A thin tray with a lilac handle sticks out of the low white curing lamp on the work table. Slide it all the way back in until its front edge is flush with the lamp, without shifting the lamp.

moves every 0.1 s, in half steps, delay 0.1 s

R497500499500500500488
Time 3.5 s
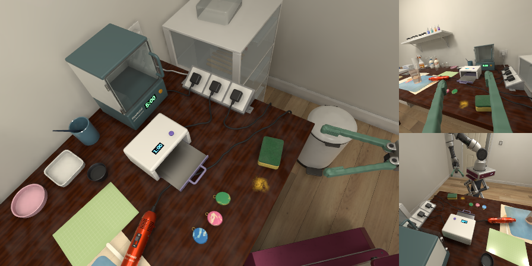C558 R561635316402508519518494598096e634546307

R481504507498502494500
R455514515494506485471
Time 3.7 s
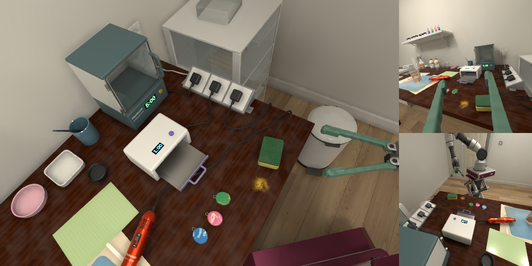C558 R561636316402508519519494598088e635546307

R427522522491508476500
R412528528486512469479
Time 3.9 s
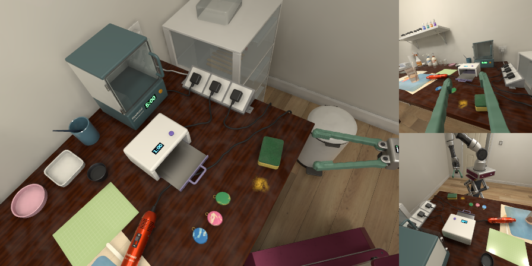C558 R555637318403515521521496598066e630543308

R401534528486514465500
R400536524486514463479
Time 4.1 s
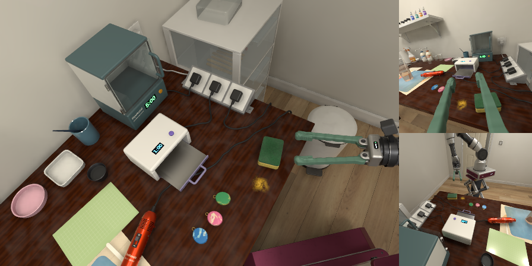C558 R545641322407528524524498597049e620539307

R403538516486514465500e413456469
R403538510486514465479e413464465
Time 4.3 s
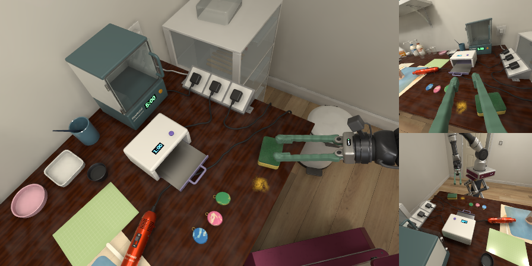C558 R534645324412541526529500596031e607534305

R404540501486514463500e411468459
R404544490486514463483
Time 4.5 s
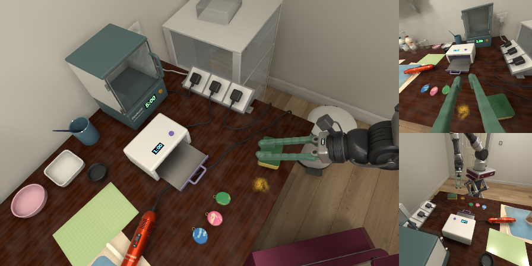C558 R524649325420553527533501594014e595531302

R410548479486514465500
R415552469486514463500
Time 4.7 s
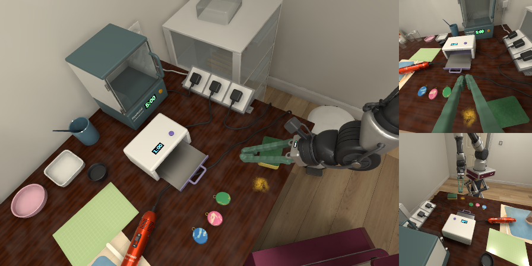C558 R514654323428564528538502593000e583529297

R427554460486514465500
R437554454487512466500e403502437
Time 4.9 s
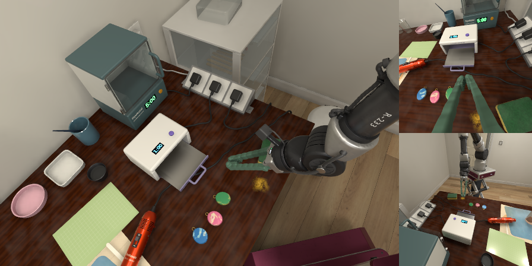C558 R505659320439574527542502591000e570529292

R453550462489510472500e412508438
R468542474494508479500e429512450
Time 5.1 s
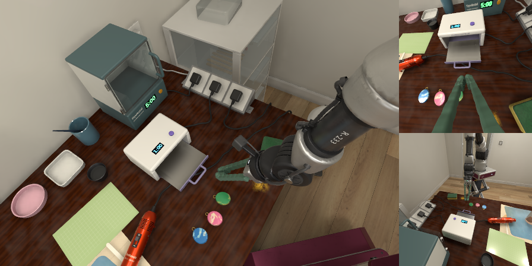C558 R498666315449582525546501589000e558530285

R487530484498506488500e453512467
R506512493499502496500e471510481
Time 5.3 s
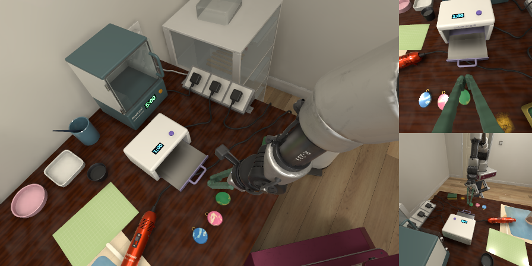C558 R492671312456586525548499588000e550531280

R526496501e478510487
hold
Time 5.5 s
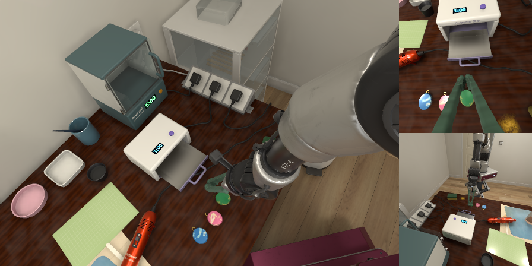C558 R493672311457587525549499587000e548532278

R500502500
hold
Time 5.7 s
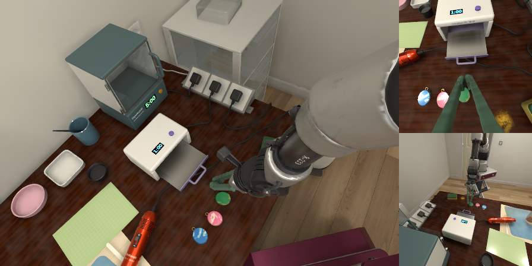C558 R495671312456586525549500587000e548531278

hold
R503498501
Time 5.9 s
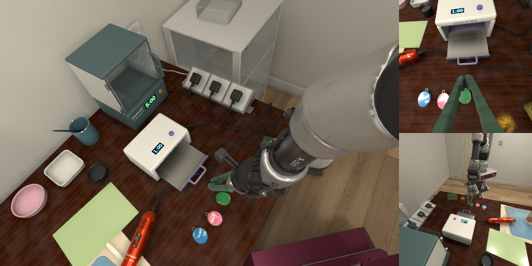C558 R493672311456587525548500587000e548532278

hold
R515492505
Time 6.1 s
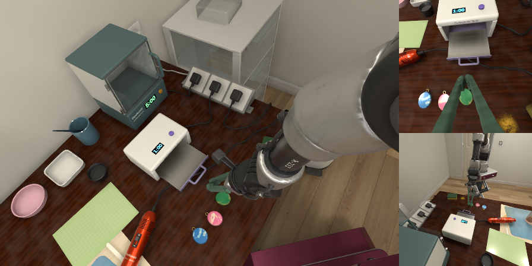C558 R492673311457587525548499588000e548532278

R507496502
hold
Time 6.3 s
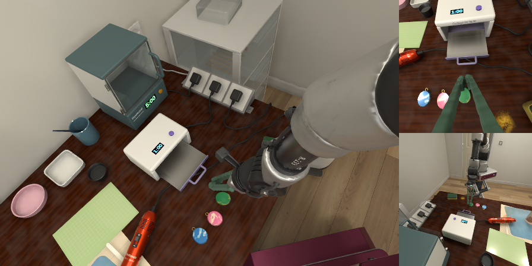C558 R494672311456586525549500587000e549531278

R505496502
hold
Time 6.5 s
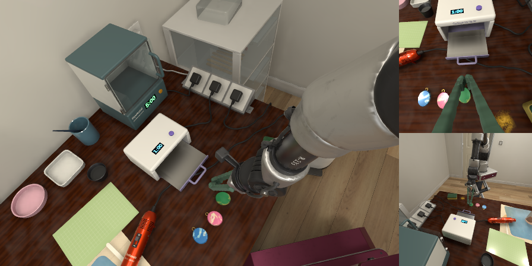C558 R494671311456586525548500587000e549531279

hold
R494518507
